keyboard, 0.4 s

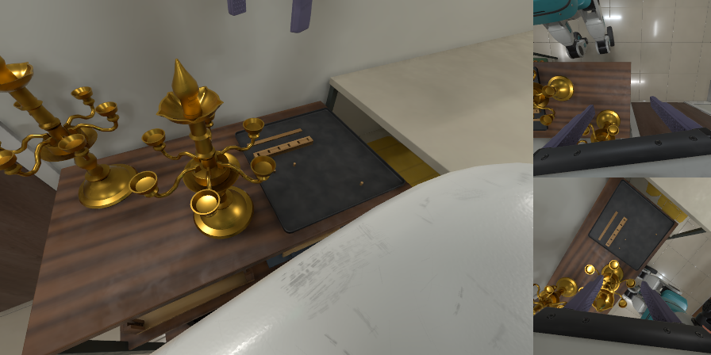R 0 74 314, -1 100 0, 78 1 -63, 86. L -422 152 109, 0 100 0, -85 0 -53, 128. Base. Head -32 52. Camera 476, 0 78 62, 100 0 0

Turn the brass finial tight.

R> d31 r1 w13 z41
